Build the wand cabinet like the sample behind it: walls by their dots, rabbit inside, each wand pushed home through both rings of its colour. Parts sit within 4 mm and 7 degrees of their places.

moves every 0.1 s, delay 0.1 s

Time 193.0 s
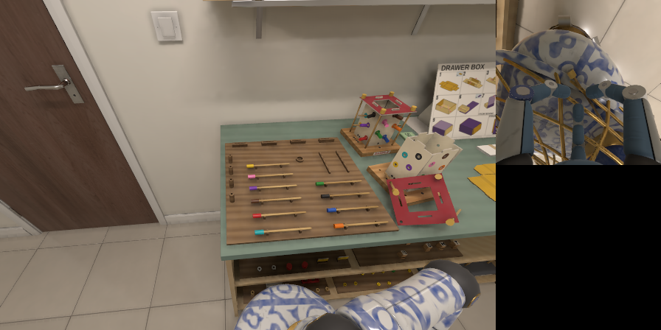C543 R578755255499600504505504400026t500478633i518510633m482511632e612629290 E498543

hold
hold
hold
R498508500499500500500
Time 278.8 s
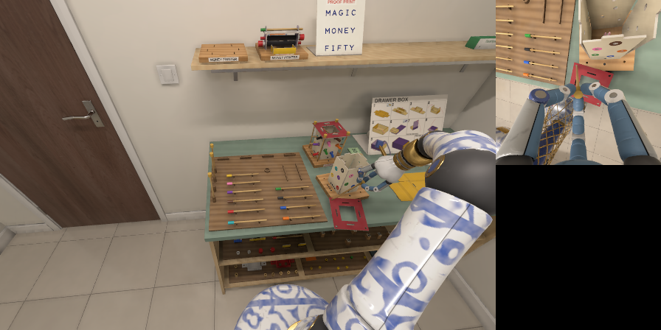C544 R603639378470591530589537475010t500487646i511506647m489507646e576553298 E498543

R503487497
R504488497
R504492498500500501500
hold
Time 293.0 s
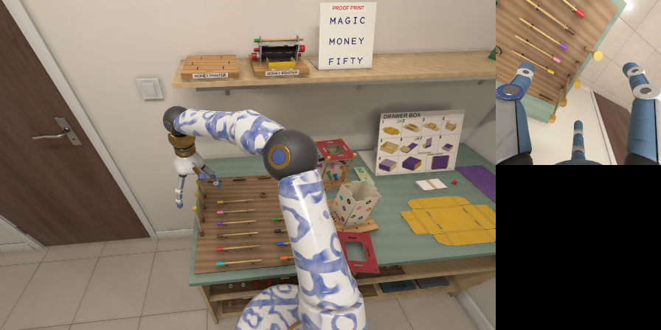C544 R452633365500600496401499487142t500418647i570541647m430541647e516560319 E498543

Ri501500500
R503500500500502500500t500508500i497498500m503498500
R513500502500507500500t500514500i491495500m508495500
R524500505500514499500i490494500m510494500
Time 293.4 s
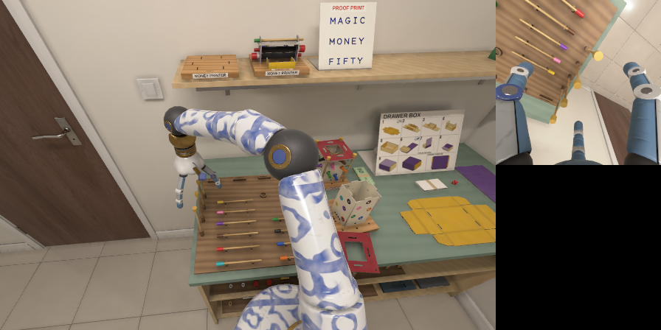C544 R454634365500600496400499492136t500426647i566539647m433539647e518558318 E498543

R534501507500523499500t500508500i490494500m510494500
R539501508500531499500t500506500i490494500m510494500
R541501507500535499500i490494500m510494500
R540501507500536498500t500505500i490494500m510494500
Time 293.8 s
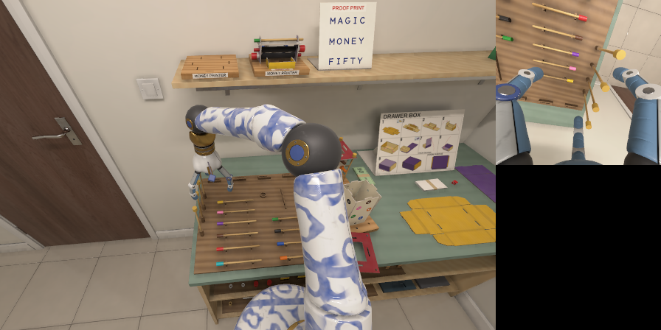C544 R470634369499600496406500533110t500435647i554531647m446531647e526553314 E498543

R539501507501537498500t500506500i490494500m510494500
R537501507501538498500t500507500i490494500m510494500
R538501507500539499500t500508500i490494500m510494500
R539501508500538499500t500508500i490494500m510494500e513494493
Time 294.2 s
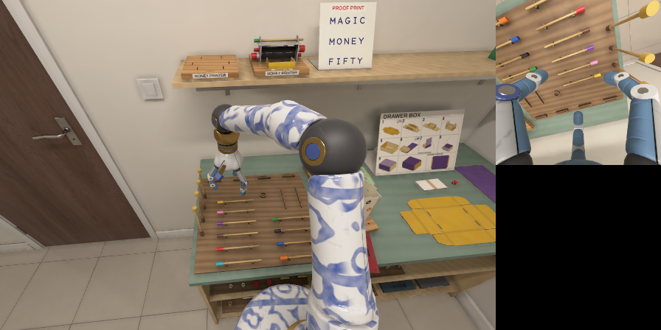C543 R486635372499600498439501579086t500443647i542524647m458524647e531548309 E498543

R540501508500537499500t500509500i490494500m510494500
R540501507501536499500t500509500i489494500m511494500
R539501507500533498500t500510500i489494500m511494500
R538501507500529499500t500512500i489494500m511494500
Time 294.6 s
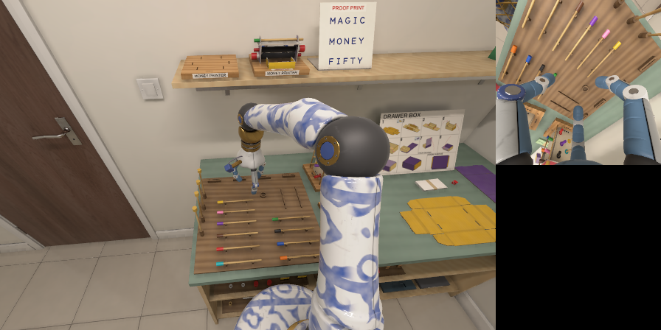C543 R504635375499600498488502599060t500455647i529517647m470517647e535546307 E498543

R530501506500521499500t500512500i495497500m505497500
R521500504500513499500t500512500i496498500m504498500
R510500502t500509500
Rt500503499i493496498m507496498
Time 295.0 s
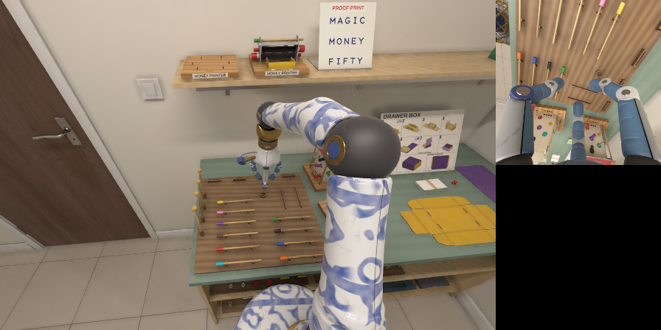C544 R513635377500600498510502599041t500469647i523514647m477514647e538545306 E498543

Rt500503500i499499500m501499500
Rt500503499i498499499m502499499
Rt500500501i502501500m498501500 B500499500
Rt500502500i502501500m498501500 B497491500
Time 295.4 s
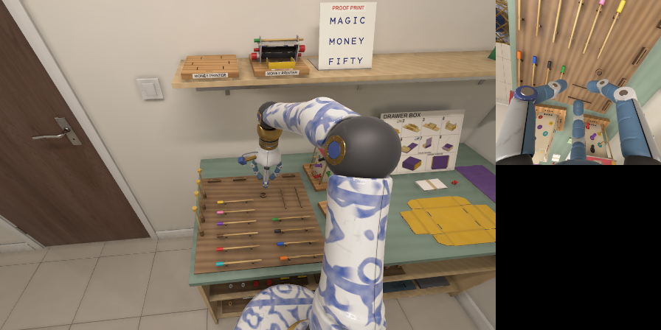C544 R513635377500600498510502600035t500472646i520512646m479512646e538545306 E498543

Rt500502500 B493480500
B490470500
B488464499
B488463499
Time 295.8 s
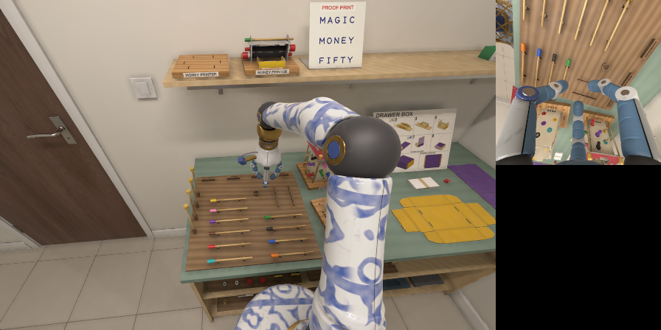C544 R513636377500600498510502600036t500474646i522513646m478513646e538545306 E498543

B489466500
B492475500
B496487500
hold
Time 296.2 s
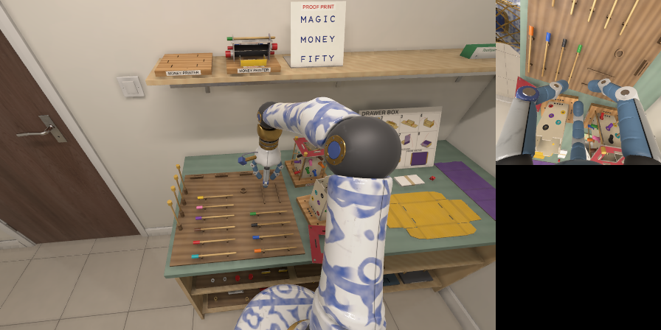C543 R513635377500600498510502600036t500474646i522513646m477513646e537545306 E498543

hold
hold
hold
hold
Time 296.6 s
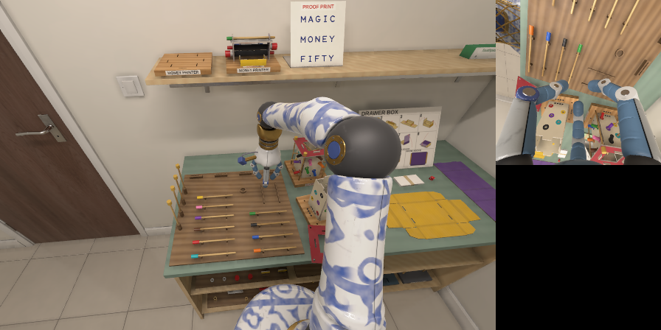C544 R513635377500600498510502600036t500474646i522513646m477513646e537545306 E498543

hold
R511500502500506500500
R524500504500513500500
R536499507500521500500
R542498508501527499500
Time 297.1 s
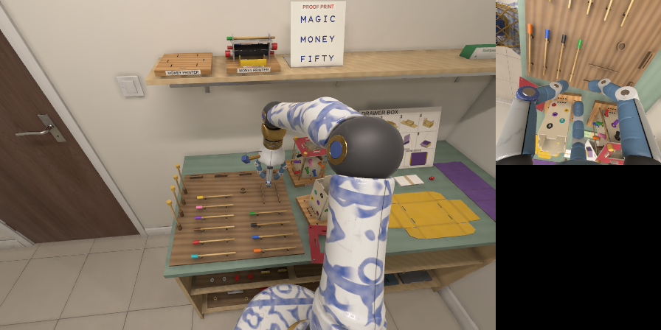C544 R520636378499600498523502597036t500474646i522513646m477513646e540545306 E498543

R544499509501532499500
R543499509501535499500
R542500509500537499500
R541499508500537499500
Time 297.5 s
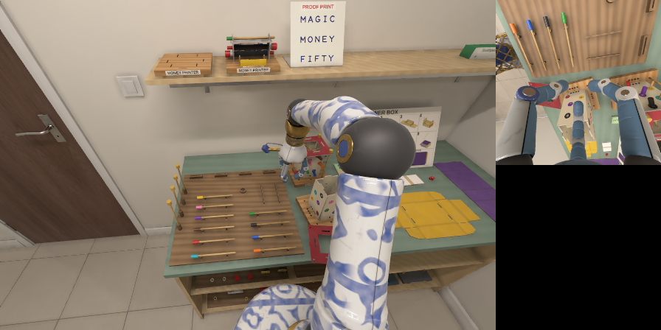C544 R539635383500600499566501575036t500474646i522513646m477513646e543546307 E498543

R541499508501537499500
R541500508501537499500
R541500508501537499500
R541499508501537499500
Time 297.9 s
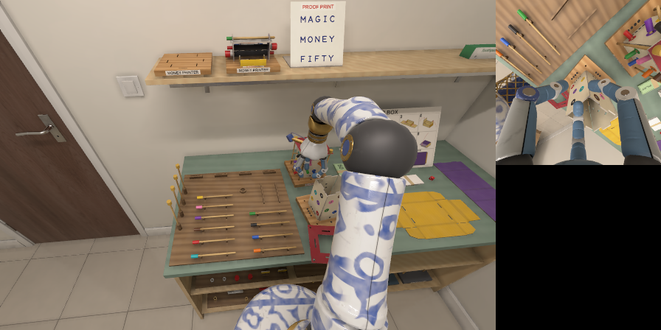C543 R557635386500600500596500528036t500474646i522513646m477513646e547549310 E498543

R538498507501536500500
R534498506500534500500
R522505504500525499500
R510510502501515499500
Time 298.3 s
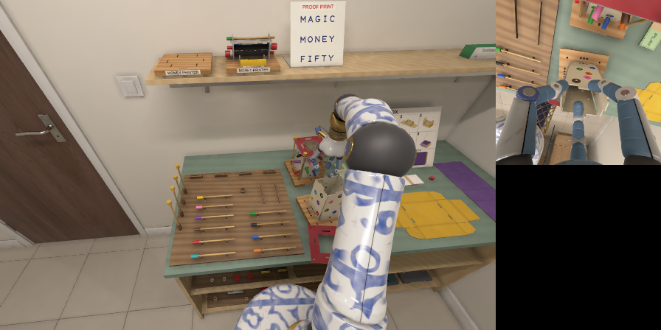C544 R572634389499600500597501477036t500474646i522513646m477513646e550553314 E498543

R503508500
hold
R500500500500500500500
hold
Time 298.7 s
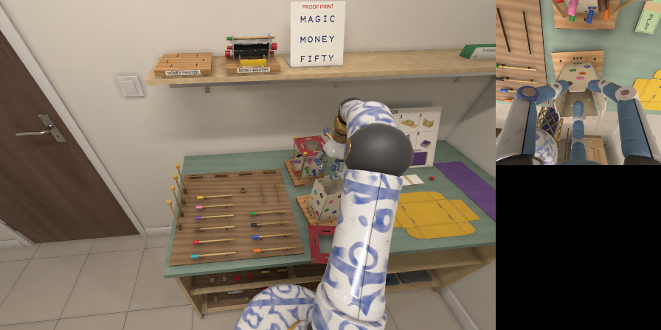C544 R574637389500600501595500468036t500474646i522513646m477513646e550554314 E498543

hold
R500507500t500502500i498499500m502499500e504502501
R500515500t500504500i496498500m504498500
R500518500t500504500
